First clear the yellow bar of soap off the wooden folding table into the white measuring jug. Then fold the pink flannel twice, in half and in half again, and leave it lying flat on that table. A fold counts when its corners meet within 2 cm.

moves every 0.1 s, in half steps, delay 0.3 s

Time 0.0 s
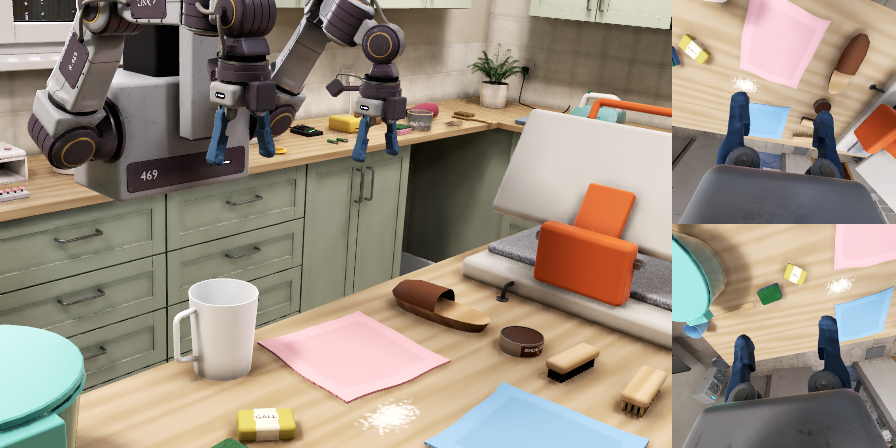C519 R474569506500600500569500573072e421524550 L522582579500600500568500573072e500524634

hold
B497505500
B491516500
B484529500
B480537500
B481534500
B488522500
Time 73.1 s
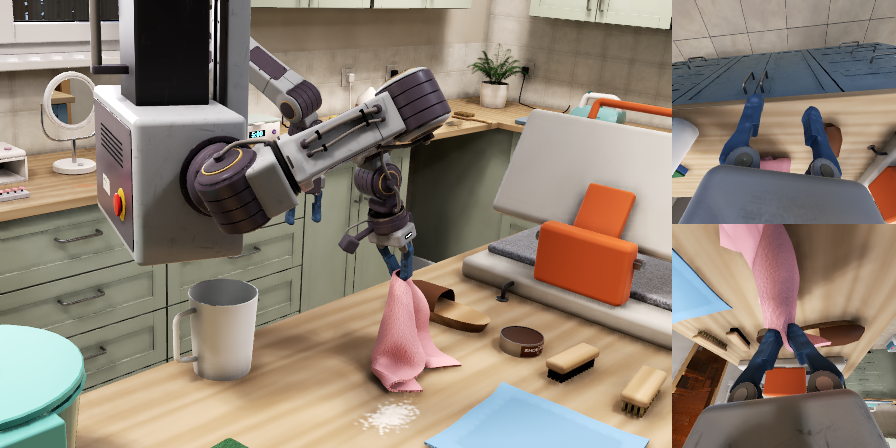C519 R536635574530595511428515568003e529550523 L491635648500600500589500545044e445542654

R444576550496498495500e470572580
R446574550497500497500e465574576
R446570550e458566569
R448562549499500498500e454556562
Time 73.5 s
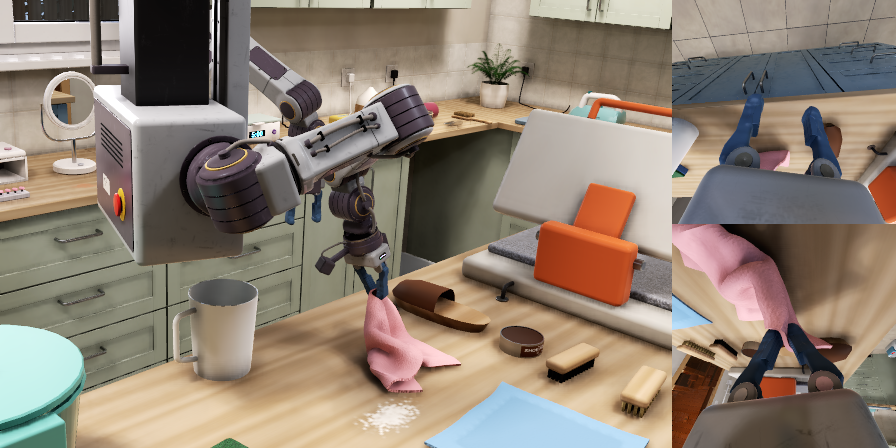C519 R527648582532594509428518567003e526559538 L491635648500600500589500545044e445542654

R449554547499500498500e454552554
R451546544e457552544
R453542544e459558538 Le502500499
R456538541e461554531
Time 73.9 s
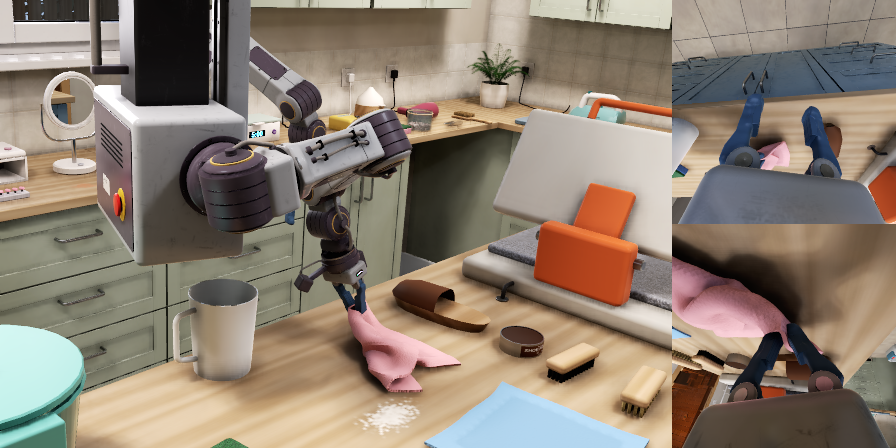C519 R518661591534594508429520567003e518572552 L491635648500600500589500545044e445543654

R467526529e471540521
hold
hold
hold
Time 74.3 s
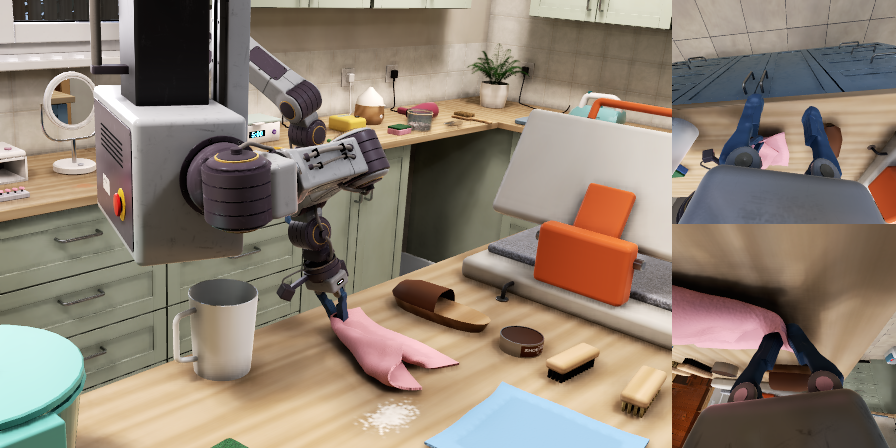C519 R510667598534594507429521567003e511581557 L491635648500600500589500545044e445542654

hold
hold
R501498502500500500510
R501498502500500500522
R501496502
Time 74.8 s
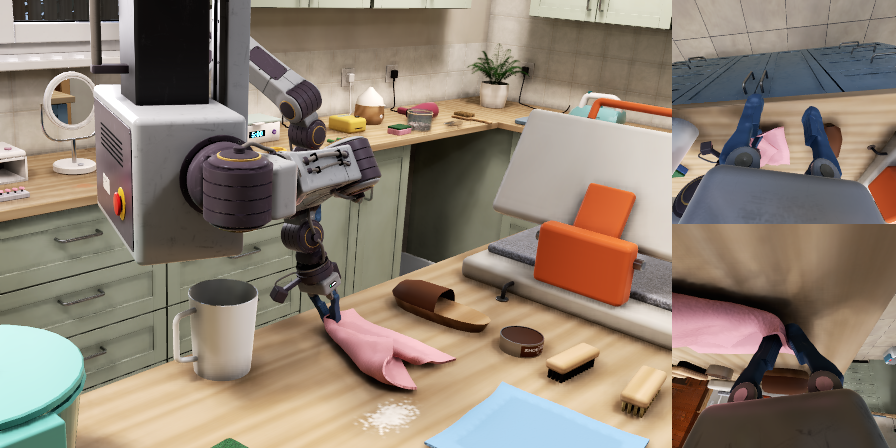C519 R509669599534594508429521567003e511581558 L491635648500600500589500545044e445542654

R500496500500500500533
hold
R500494500500500500521
R494478506
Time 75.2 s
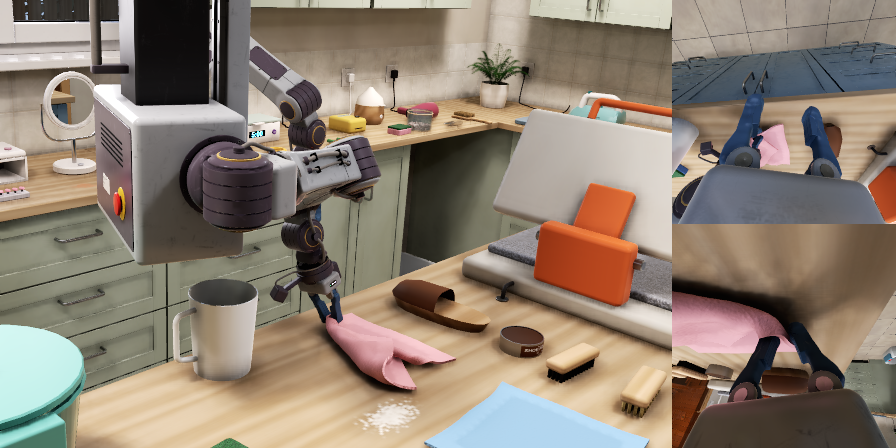C519 R509668600534594508429521567015e510581558 L491635648500600500589500545044e445542654

R487460512500496500504e499488502
R489444512499488502500e510476491
R495440504497476505500
R506440494497466509500
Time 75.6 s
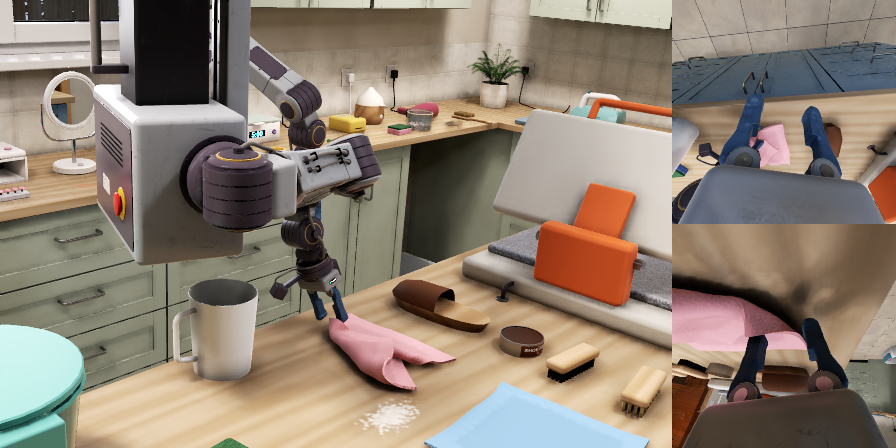C519 R508665600534594508429521567041e510580558 L491635648500600500589500545044e445542654

R515442487497458509503
R522446483497454511500
R526450482495452512500
R532460482495452512500
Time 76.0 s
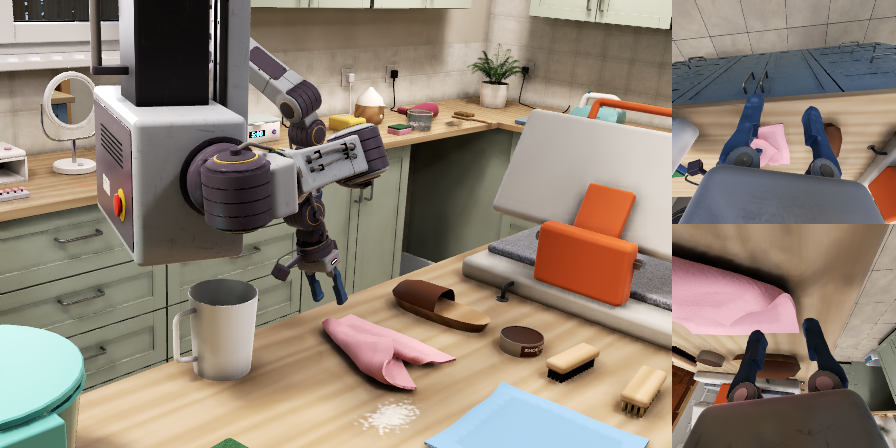C519 R508656600529595512418519554044e515574554 L491635648500600500589500545044e445543654

R538470482493454511500
R547482482492454509500
R553492482490452509500
R559500482490452507500e528496460
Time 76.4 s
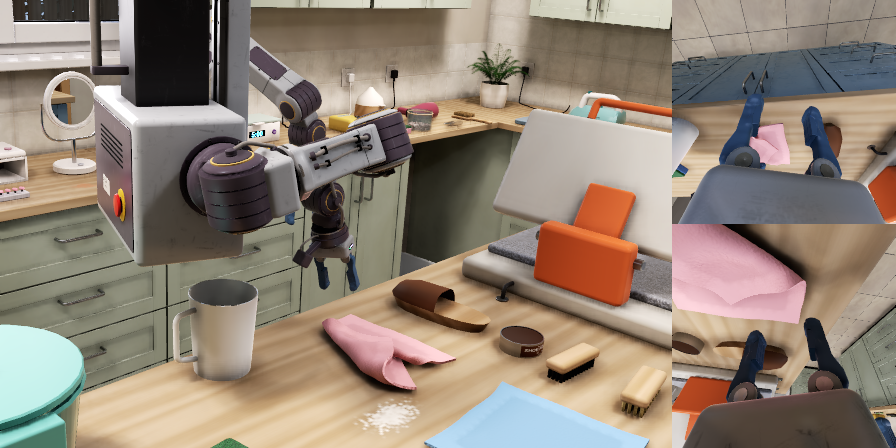C519 R512649598521597515407515533044e521568547 L491635648500600500589500545044e445543654

R563504481490452507500
R565508480490452507500
R565508480490452507500 L503504495500498500500
R565508480490452507500 L520516471499490502500
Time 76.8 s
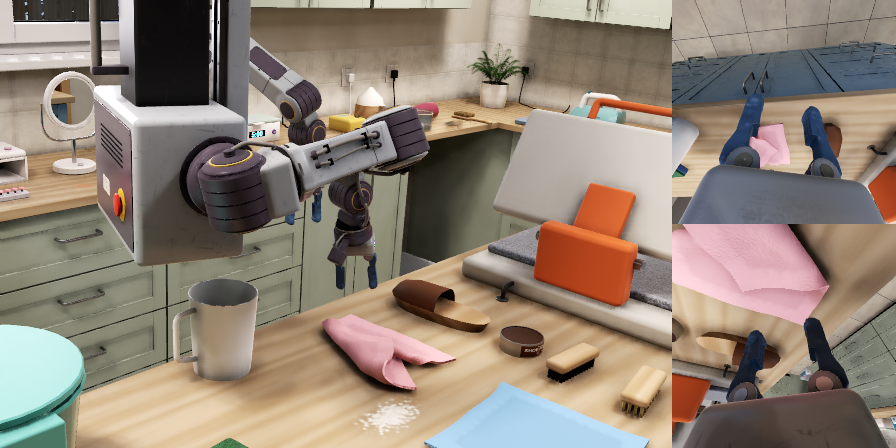C519 R522648594511598514401511504044e527565539 L491635648500600500589500545044e445542654

R565508480490452507500 L540532440499480502500
R565508480489452505500 L558544415497474505500
R565508480489452505500 L565552405497470503500
R565508480489452505500 L566554402495470504500
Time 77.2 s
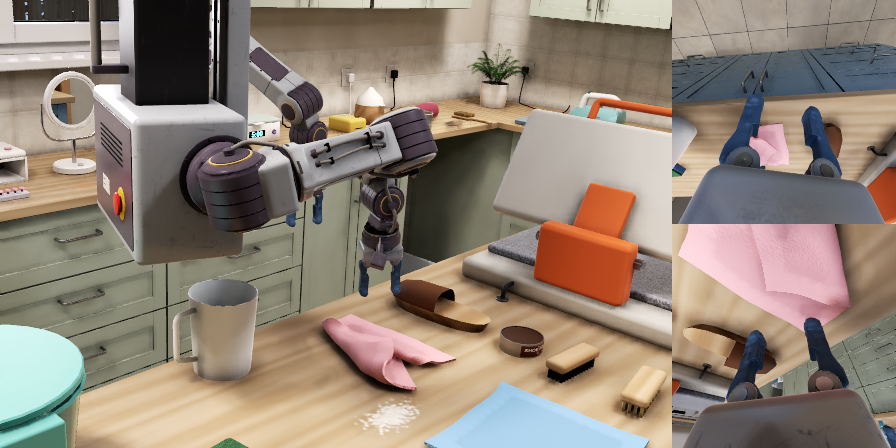C519 R532649591503599510403506477044e529565536 L493637645499600500587501549044e449543653

R567508480489452505500 L568556402495470504500
R570514475489454505500 L570558406497472503500
R571522466489452505500 L571560411497474503500e581566444
R575538450489452503500 L573564417497476503500
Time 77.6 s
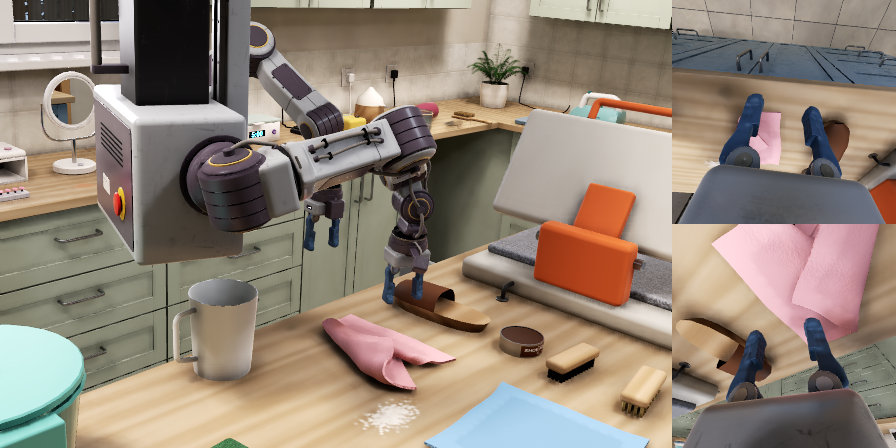C519 R543651588498600504412500452044e528565538 L504645629497600498578504562044e465550646

R576548439490454501500 L573564423496478501500
R556540450492468500500 L554548444
R532524469496482499500
L512510490
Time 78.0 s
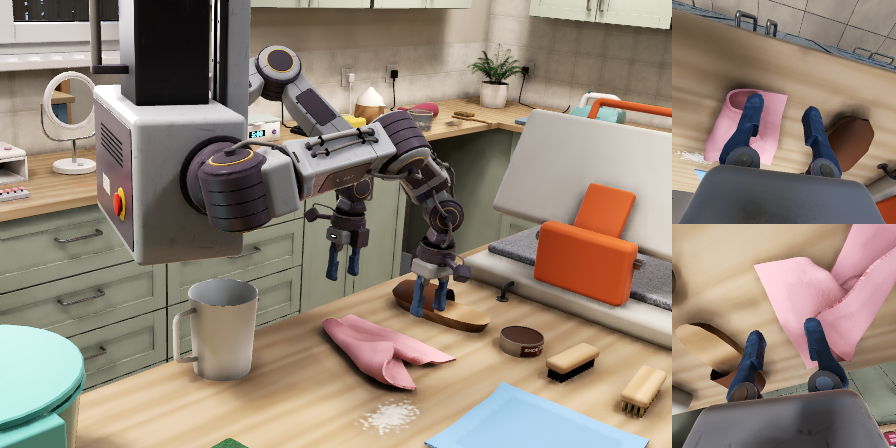C519 R554656581495600497428494431044e527570541 L515655616495600495569507572044e478560636

hold
L502502499500500500500
L500500500
hold
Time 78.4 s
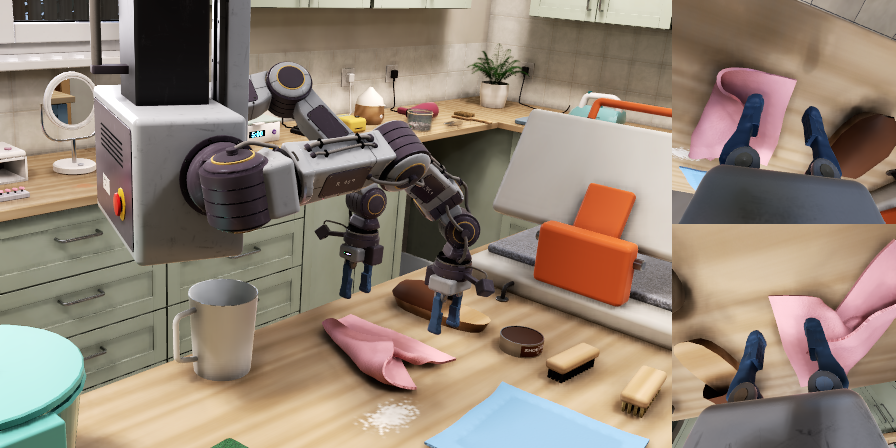C519 R558659577495600495434493425044e527572541 L519659612495600495566507575044e481564632

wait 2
R489522491505500496497 L495520485505500496496
R479540486508500491496 L493538469508500493500
R476554484510500491500e526518461 L491554463510500491500
R482554489508500493500e517524474 L494554473
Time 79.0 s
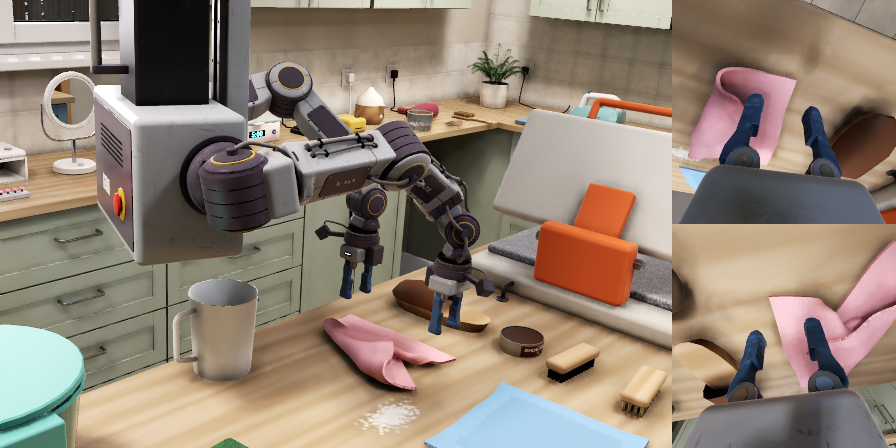C519 R558659577495600495434493425044e527572541 L519659612495600495566507575044e481564632

R490552495e511532488 L497552489
R495548497e502534499 L499548496
R498534499 L499534496
R500518500 L499520498502500499500
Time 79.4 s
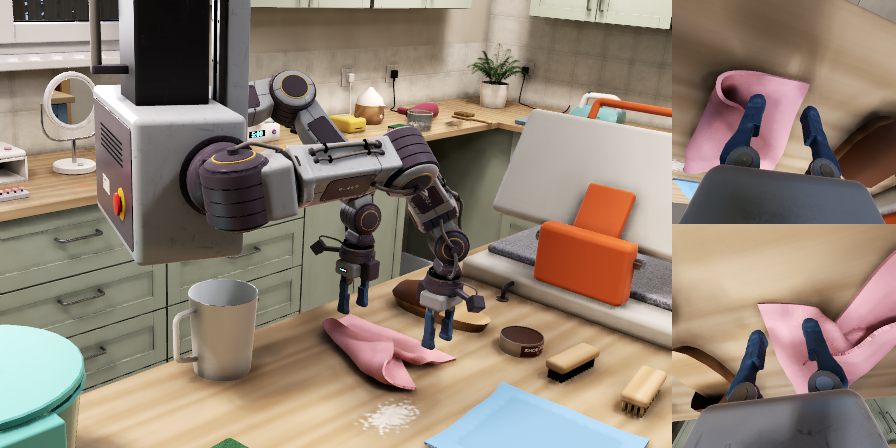C519 R555667575499600499434499425040e530575536 L518667607499600499566501575040e483570629

hold
hold
hold
hold
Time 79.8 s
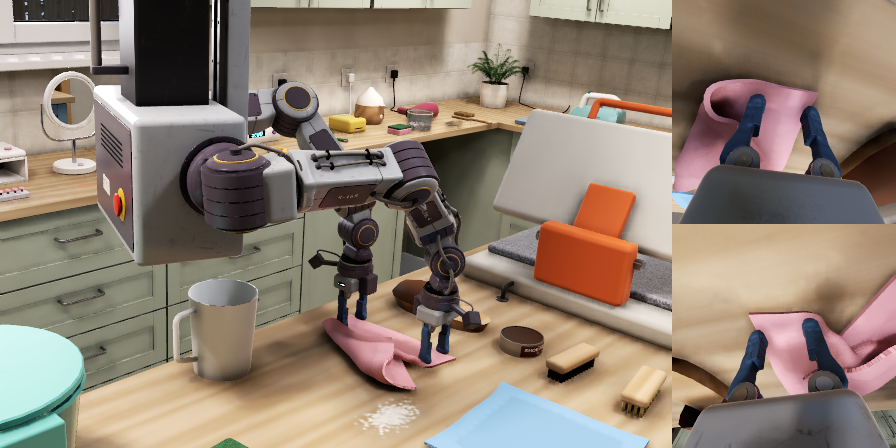C519 R555671575500600500434500425040e530578536 L518671607500600500566500575040e484573628

R501506498500500500492 L498506501500500500492
R501504498500500500490 L498504501500500500490
R501504498500500500490 L498504501500500500490
R498504499500500500490 L498504501500500500490
R498504499499500498490 L498506501500500500490
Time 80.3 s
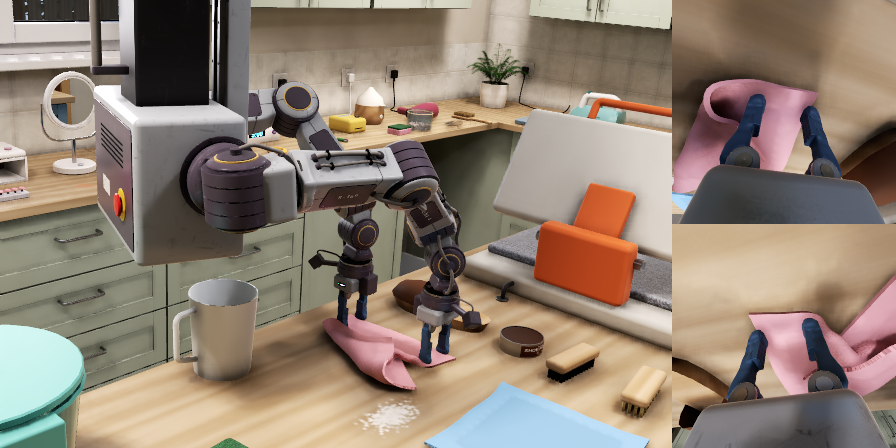C519 R555671575500600500434500425039e530578536 L518671607500600500566500575040e484573628

R499504498500500500490 L496506501500500500490
R498504499 L496506501500500500490
R498504499500500500491 L496504499500500500490
R498504499500500500491 L496504499498500501491
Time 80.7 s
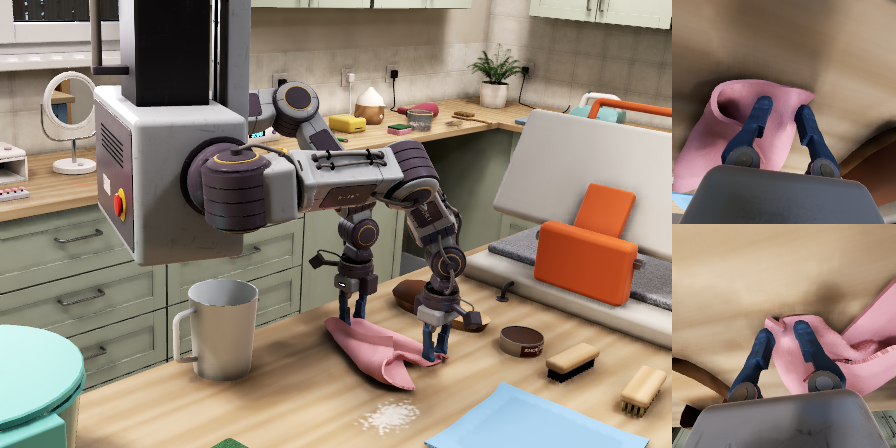C519 R555671575500600500434500425018e530578536 L518671607500600500566500575021e484573628

R499502498500500500493 L496502499498498501494
R499502498500500500495
R499500498 L498500499
L498500501
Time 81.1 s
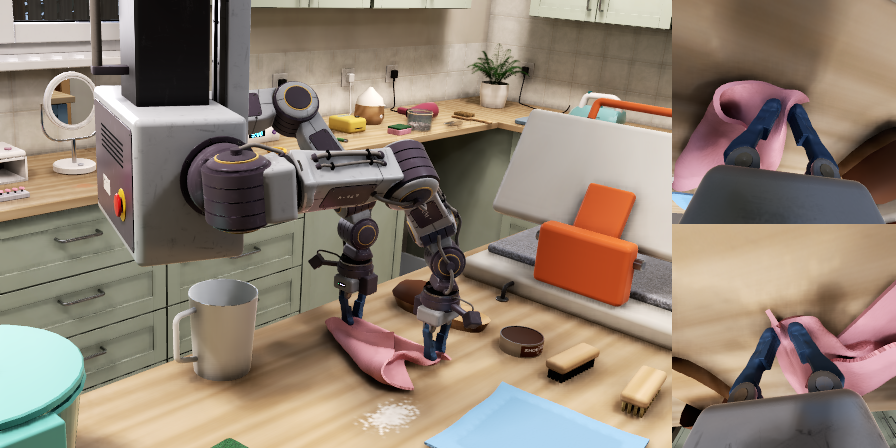C519 R555671575500600500434500425009e530578536 L518671607500600500567500575006e484572628

R501494496 L496494501
R498468494 L493468498
R493436492498500501490 L492436494
R491410490498502501500 L491410492501502502500
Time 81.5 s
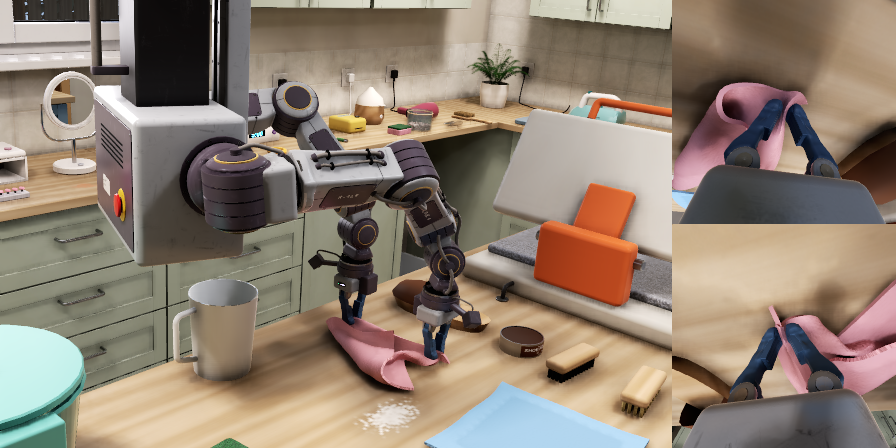C519 R555671575500600500434500425005e531578536 L518671607500600500566500575005e484572628

R490396488 L494398494e478428511
R488392489498504501500 L494394495501504502500e474428512
R490388488498506501500 L498390499500508500500
R489386491500510500500 L501388502500510500500
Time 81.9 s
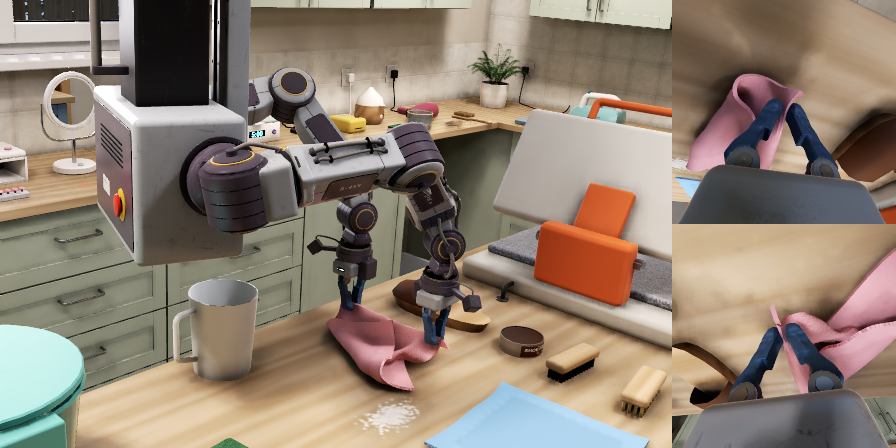C519 R554660574500600500434500425004e531568532 L517659606500600500566500575005e482563630

R491384490498510501500e486430467 L502386506500510500500
R491384490498512501500 L504386507501510502500
R494386494499510502500 L507386510501510502500
R503388503499510502500 L515390516501508502500
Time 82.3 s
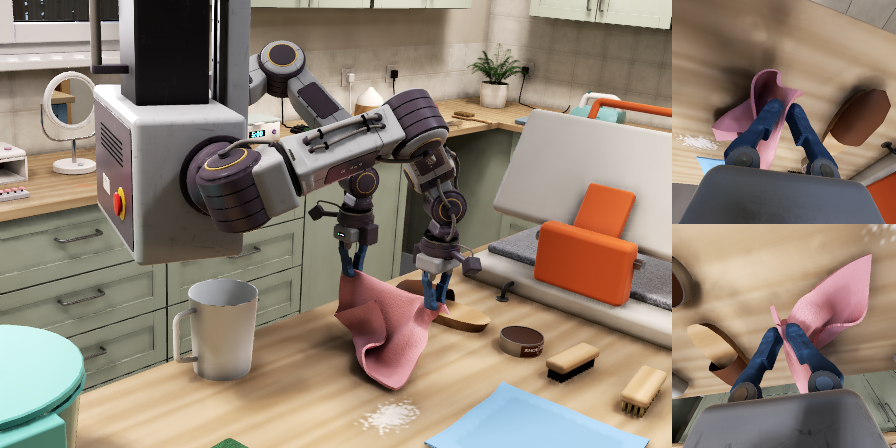C519 R552644573501600500431501428004e531558528 L517644605501600500569500572005e478554631

R517396516500506500500 L525396526500506500500
R533410532501504498500 L536412537503504497500
R546430542506502492500 L547432544506502494500
R555460550512502486500 L556462552513500488500
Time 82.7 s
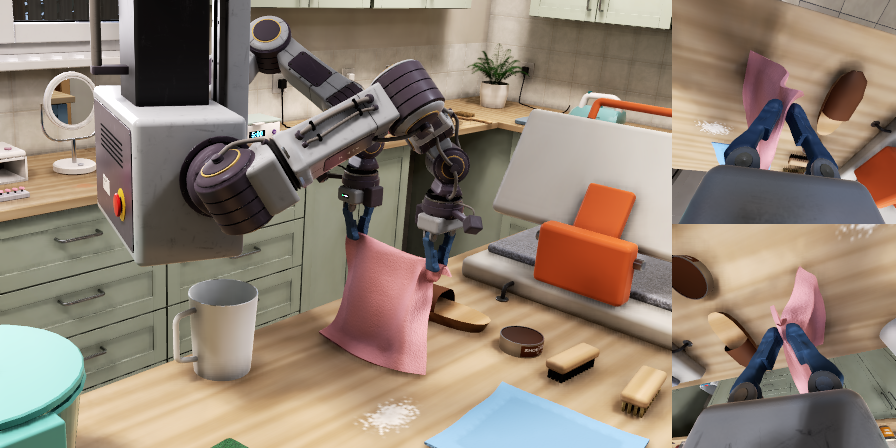C519 R552624572500600500427500431004e526546525 L519624608500600500573500569005e471541629

R558484551517500480500 L558484553518500482500
R543498539514500483500 L544500541516500485500
R526502523509500489500
hold
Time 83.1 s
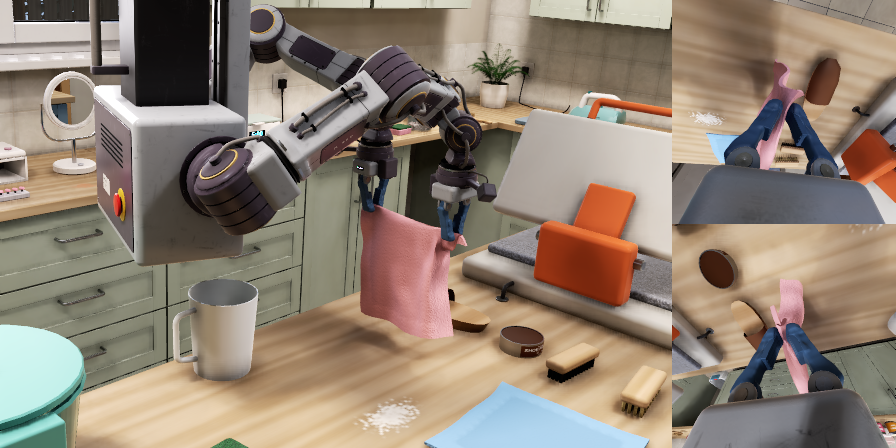C519 R559615579504600504427506432004e523544529 L526615614504600504573494568005e470538627

L501502504501500498500
R502500499
hold
L500500500
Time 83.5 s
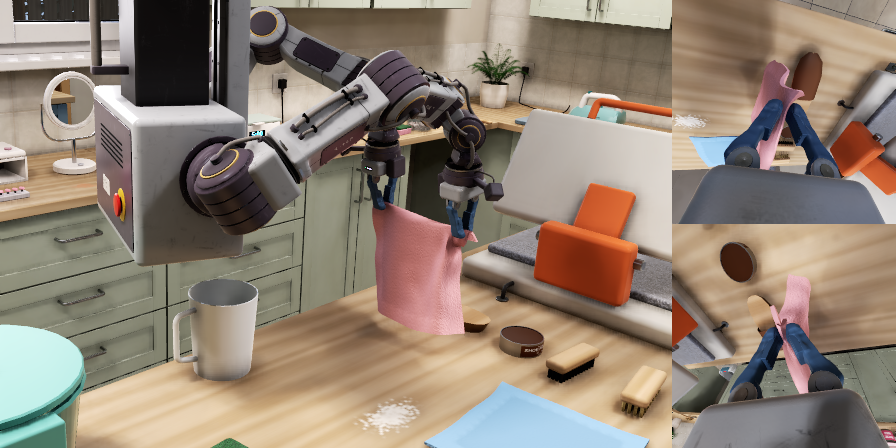C519 R563616583510599509427514433004e523546531 L530616618510599509573486567005e471539625

hold
hold
hold
hold
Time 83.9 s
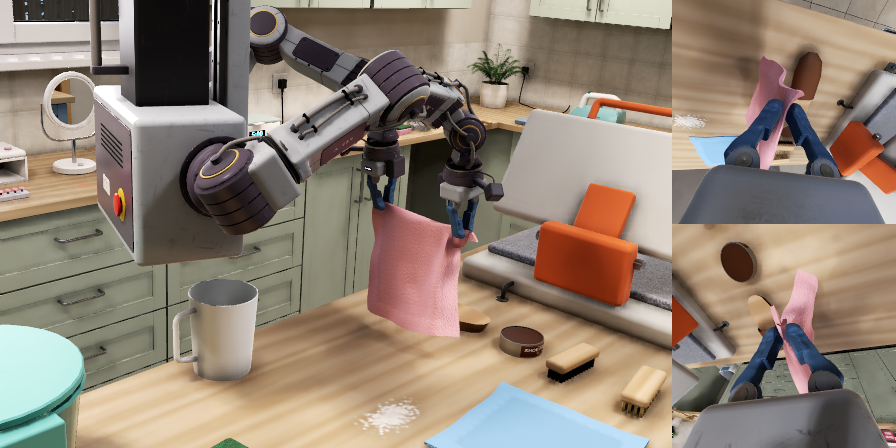C519 R563615583510599509427514433004e523546531 L530616618510599509573486567005e471539625

hold
hold
hold
hold
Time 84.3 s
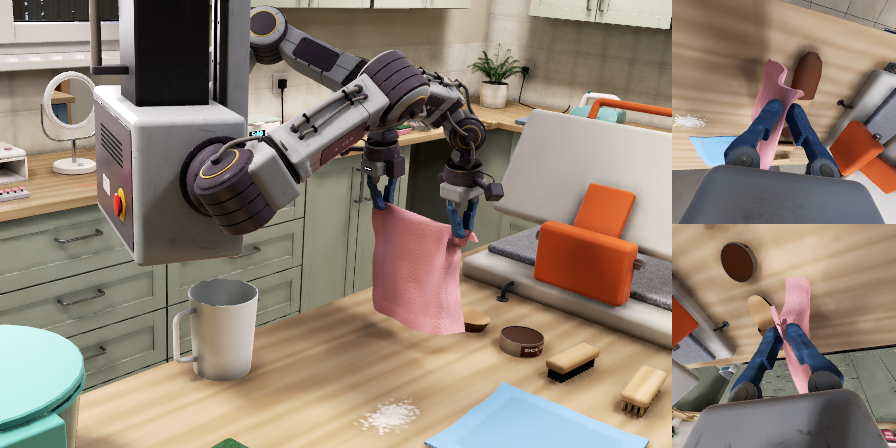C519 R563615583510599509427514433004e523546531 L530616618510599509573486567005e471539625

hold
hold
hold
hold
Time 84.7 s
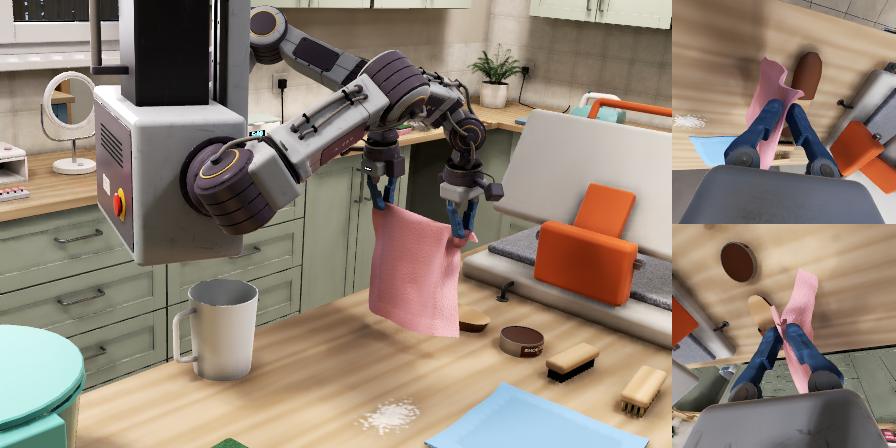C519 R563615583510599509427514433004e523546531 L530616618510599509573486567005e471539625

hold
hold
hold
hold
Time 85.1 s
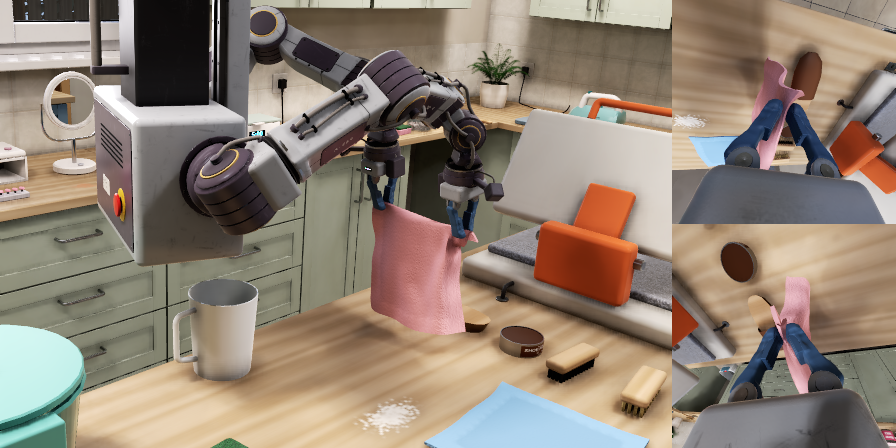C519 R563615583510599509427514433004e523546531 L530616618510599509573486567005e471539625

hold
hold
hold
hold
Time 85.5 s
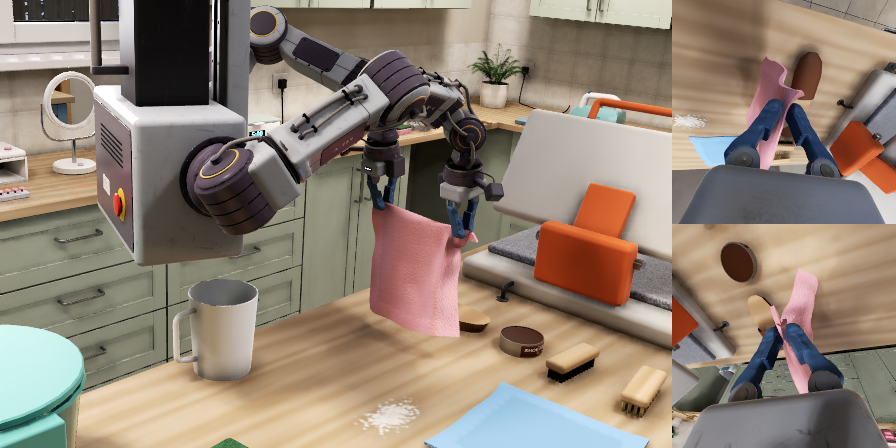C519 R563615583510599509427514433004e523546531 L530616618510599509573486567005e471539625

hold
hold
hold
hold
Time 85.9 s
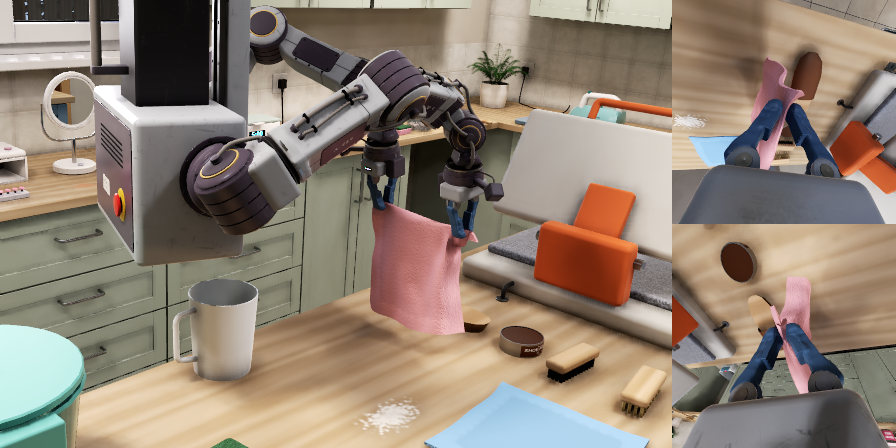C519 R563615583510599509427514433004e523546531 L530616618510599509573486567005e471539625

hold
hold
hold
hold
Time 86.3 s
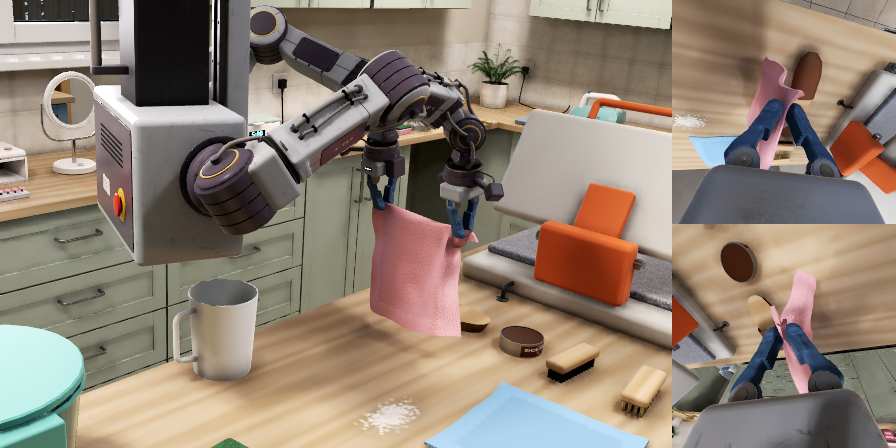C519 R563615583510599509427514433004e523546531 L530616618510599509573486567005e471539625

hold
hold
hold
hold
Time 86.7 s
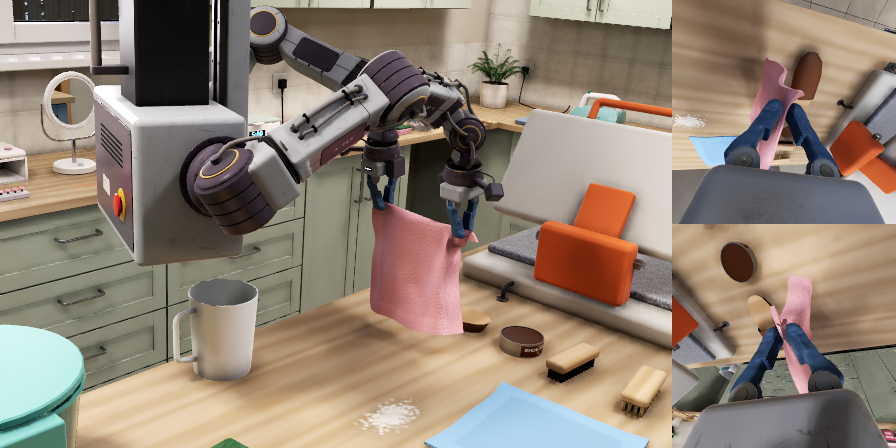C519 R563615583510599509427514433004e523546531 L530616618510599509573486567005e471539625

hold
hold
hold
hold
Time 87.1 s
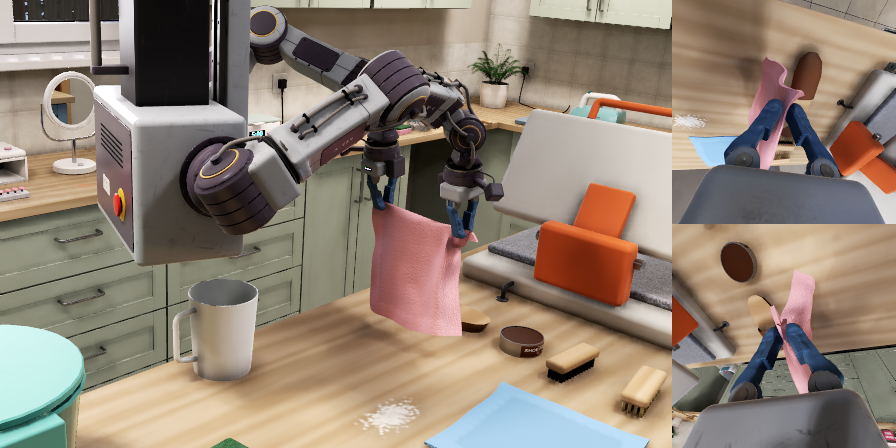C519 R563615583510599509427514433004e523546531 L530616618510599509573486567005e471539625

R502526501501500498500 L502526501501500498500
R502550501503500497500 L501550502503500497500e515526514
R494566494505500496500 L492564494505500496500
R482560482 L480560483
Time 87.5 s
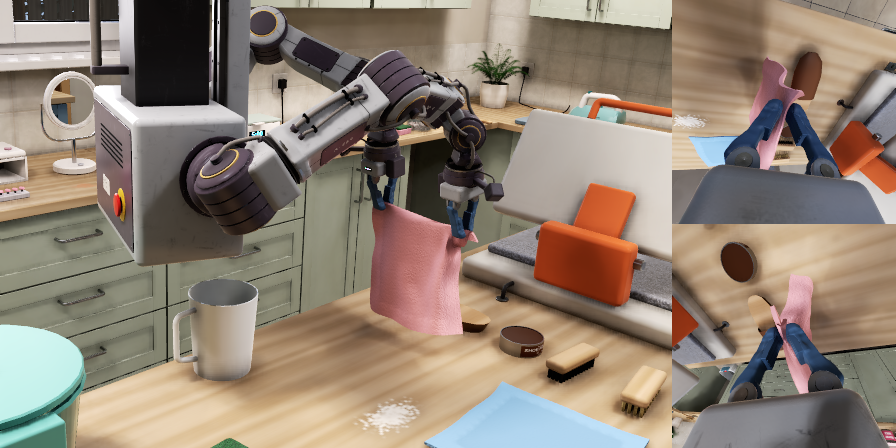C519 R563616583510599509427514433004e523546531 L530616618511599509573486567005e471539625

R465548467503500497500e526506448 L465548467503500497500
R451538456e524500441 L451540456
R444534448 L444534448
R441532445 L442534447
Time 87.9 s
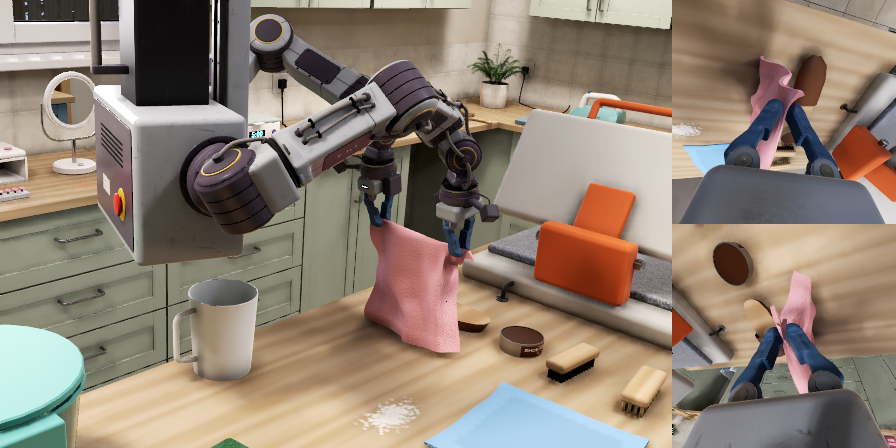C519 R561626581512599511428517433004e527549527 L528626616512599512572483567005e473543628

R441534445 L442536447
R442536447 L442538449
R442540449 L442540449
R444542448 L442542449
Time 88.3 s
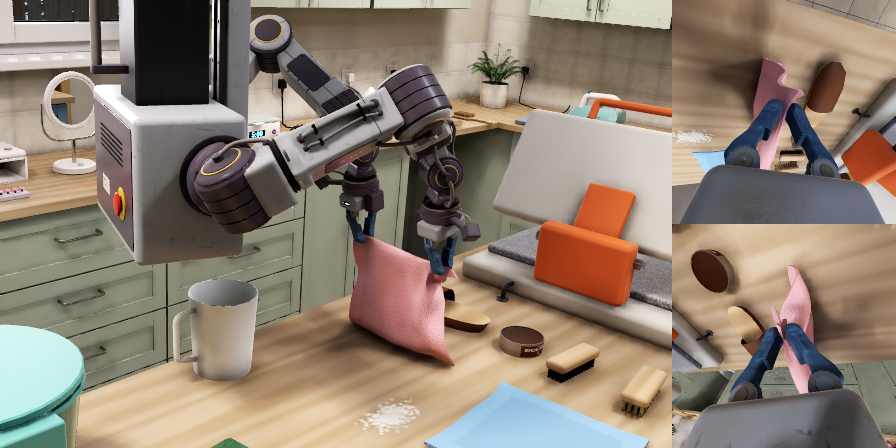C519 R553631573513598512428517433004e530549519 L520631609513598512572482567005e473543628

R444544448 L442544449
R444546448498500501500 L445544450499500502500
R445546450497500503500e511520476 L445546450497500503500e523530485
R445546450495500504500e513524479 L446546452495500506500
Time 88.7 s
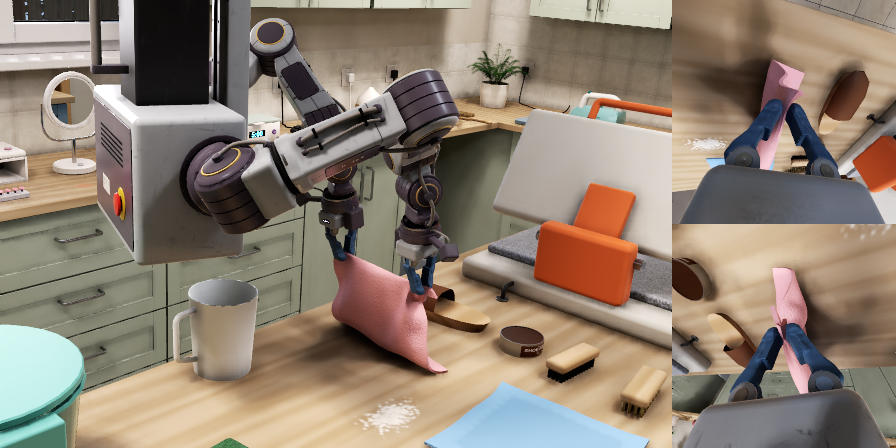C519 R544637565513598512428517433004e531549512 L511637601513598512572482567005e474544627

R445548450495500506500 L446548452494500506500
R447548449494500506500 L446548452494500506500
R447550449494500508500 L446550452492500509500
R450546453492500509500 L448546453492500509500
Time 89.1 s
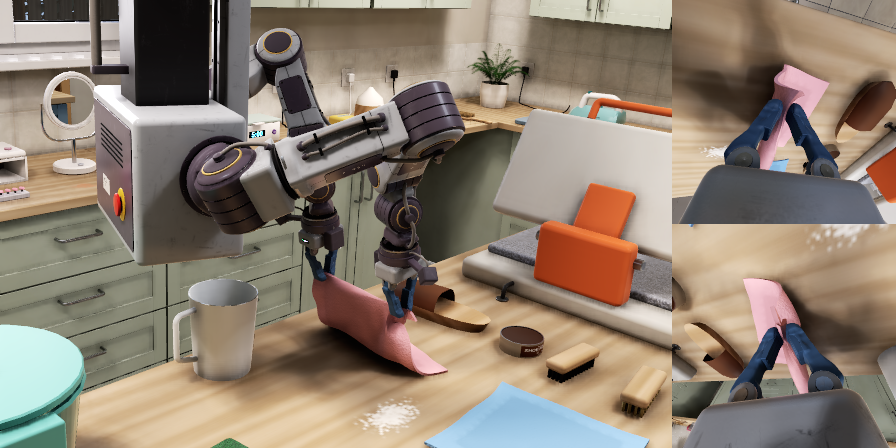C519 R534645556511599510428515433004e533553507 L501646592511599510573485567005e479549623

R462534465 L463534467
L480518483
hold
hold
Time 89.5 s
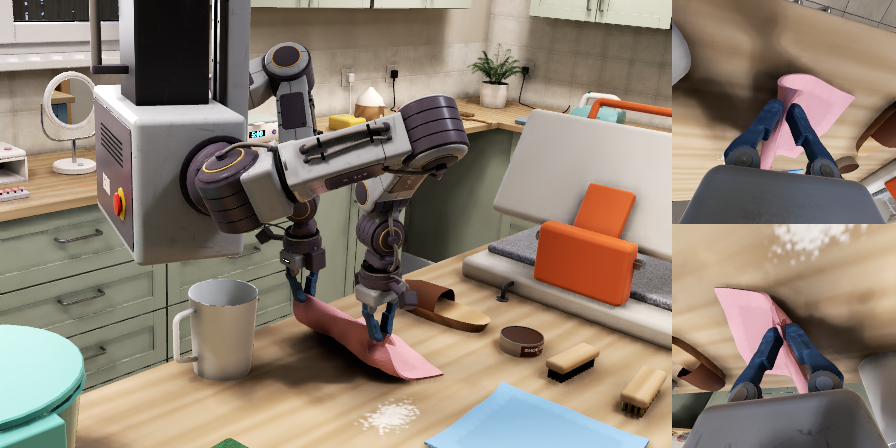C519 R526653549507600507427510432004e535557506 L493653584507600506573491568005e483555619

hold
hold
R509506503497508503500 L518500511497508503500
R517512507495516506500 L536500522495514506500
R524518511494522508500 L552500534494520508500
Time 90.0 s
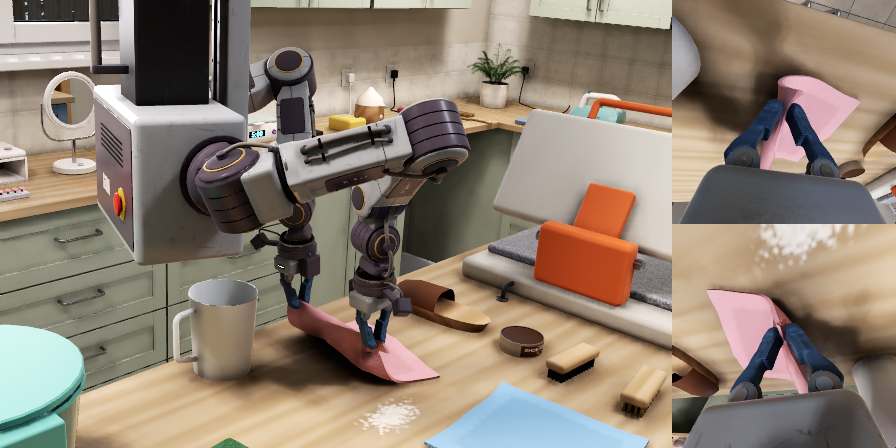C519 R525654548506600506427509432004e535557506 L492654584506600506573491568004e483556619

R525518513492522509500 L557502537492522509500
R524520511493522511500 L555506537493524511500
R525522513493522511500 L553512536493522511500
R523522514491522513500 L552520534491522513500
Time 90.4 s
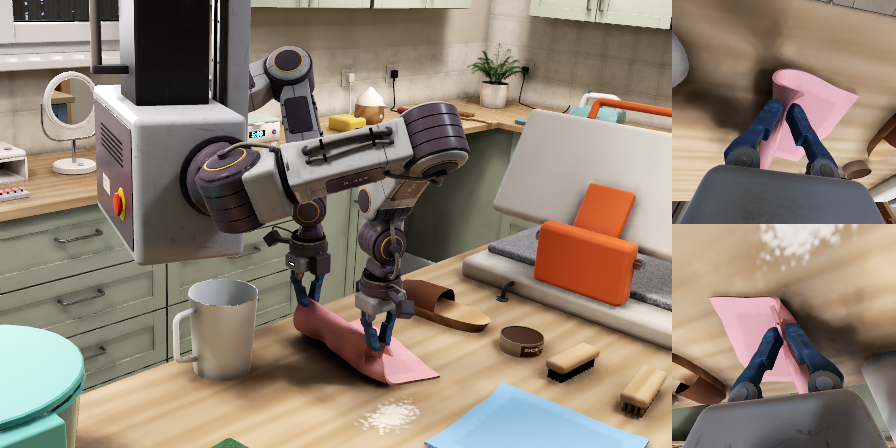C519 R528656549504600503422505438004e536558508 L498654587504600503578495562004e482556621

R523524514491520513500 L550526533491520513500
R521524514492520515500 L549532531492520515500
R521526513492518515500 L547536530492518515500
R519526513491518517500 L547538530492518515500
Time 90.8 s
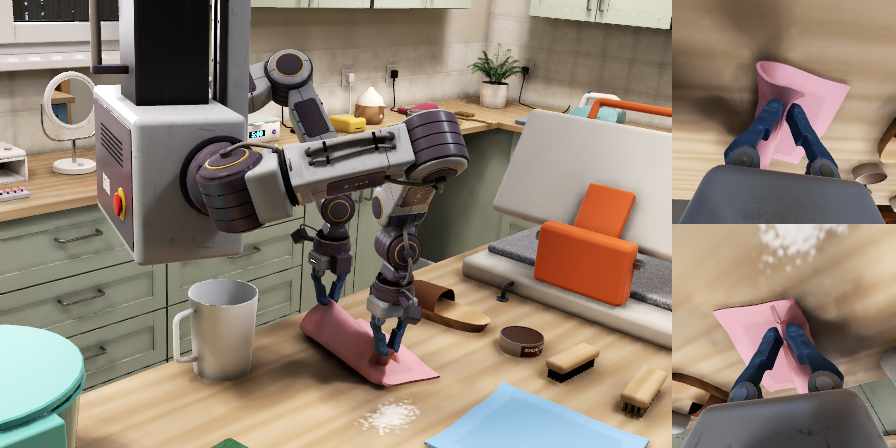C519 R532660552496600498414496449004e536563512 L508657593496600498586505551004e482558624

R519524513492518515500 L544538528492516515500
R514518510493512512500 L532528522495512510500
L518516511
R502504501499502502500
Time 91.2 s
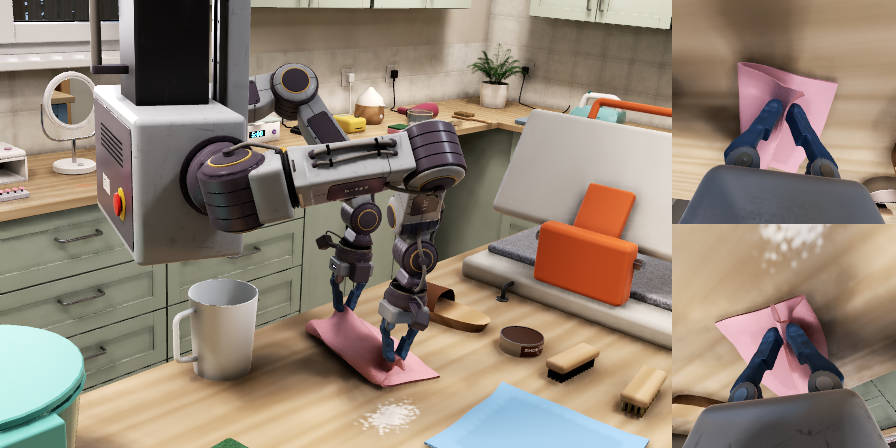C519 R535664554487599494410486459004e537567517 L515663598487599494590515541004e485565622

hold
L500500500500500500500
L500500500
hold
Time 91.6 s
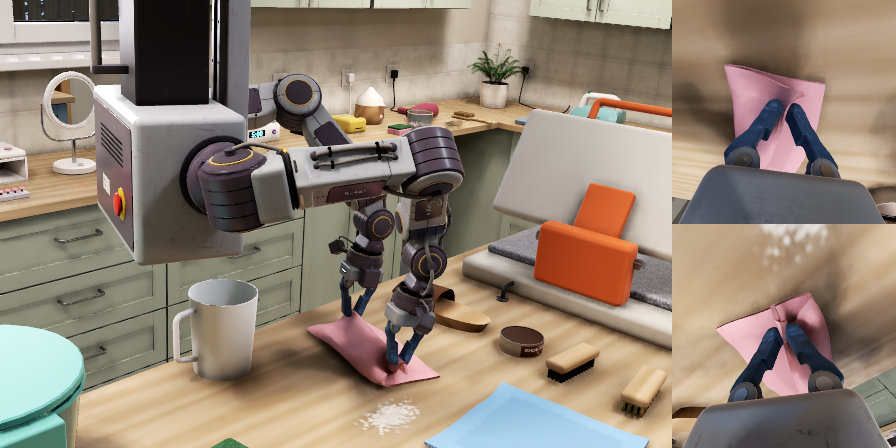C519 R536665555484598493409483461004e536569518 L517665600484599493591517538004e486568620

R502504501 L502504501
R507510502 L503512503500498500500
R509518503500498500500 L506522505
R512522505 L506526505
R510518505 L506524505500498500500
R507512504
hold
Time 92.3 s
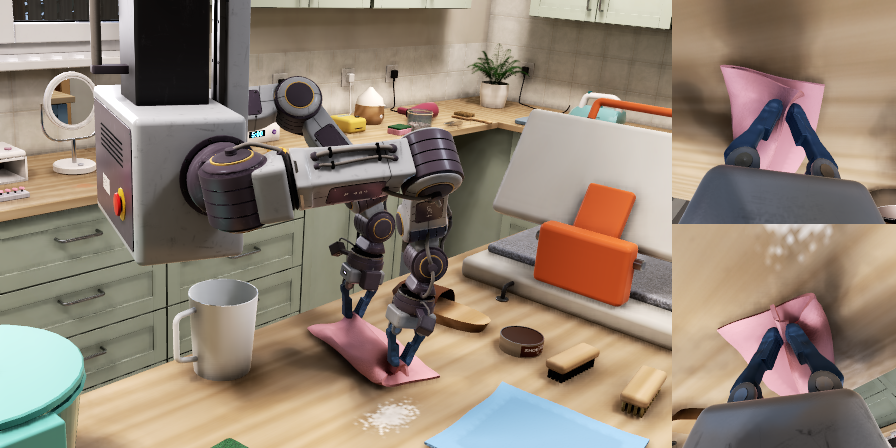C519 R537666555484598493410482461004e536570519 L518666600484598493590517539004e486569620

hold
L500500500
hold
R499502498498500501510 L500500500500500500506
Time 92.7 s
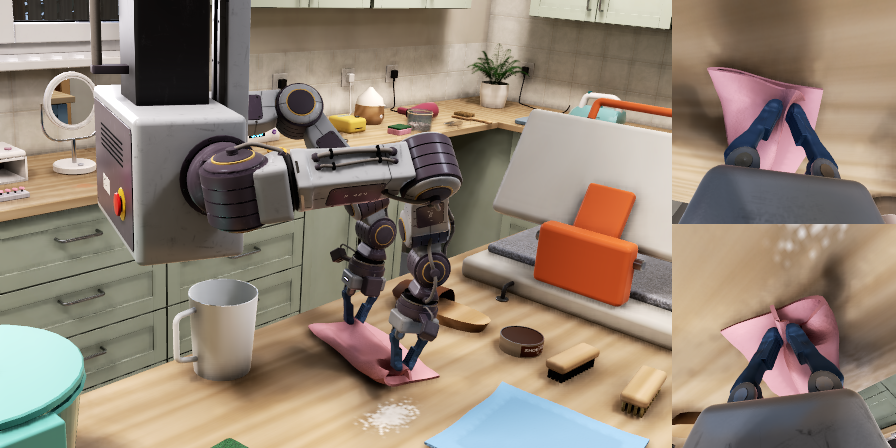C519 R538668556484598494410483460004e536571520 L519669600484598493590518540004e487572619

R504502499498500501507 L505500503
R507504502498500501518 L509502503500500500517
R512504505 L512502505
R512502507500500500521 L514502506500500500523
R514502506 L514502506
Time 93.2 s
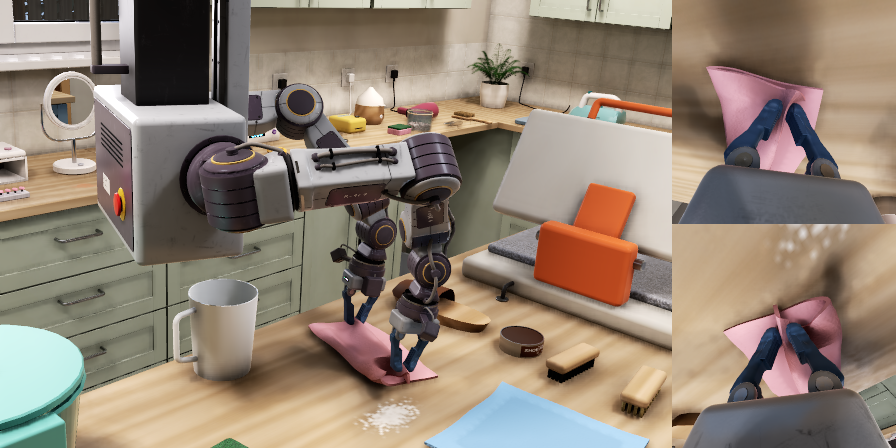C519 R539669556484598493410482461013e536572521 L519669601484598493590517540010e487572619

R514502506499500498527 L514504506500500500518
R514502506 L514504506
R514502506500498500521 L512504507500500500518
R514504506 L514502506
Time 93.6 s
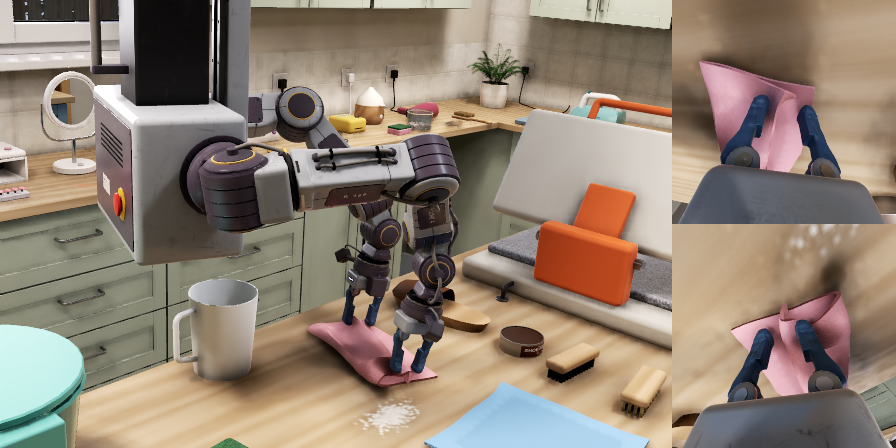C519 R541669557484598493410482461030e536572522 L521669601484598493590517540034e487573618

R514500506500500500509 L514500506500500500511
R512488507 L512488505
R507470504501500498500 L507472504
R498448499505500494500e503464470 L499448498505500494500e493456517
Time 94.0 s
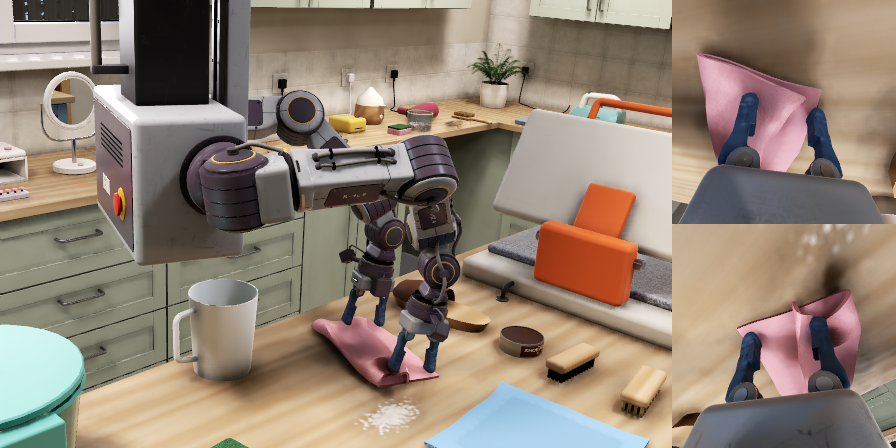C519 R543670558484598493410482460059e535573524 L524670602484598493590518540059e488575617

R487428491507500489500e505446448 L488428493507500489500
R474416483513500481500 L474414483513500479500
R466414477517500474500 L466412477517500474500
R469436482514500479500 L471434480514500477500
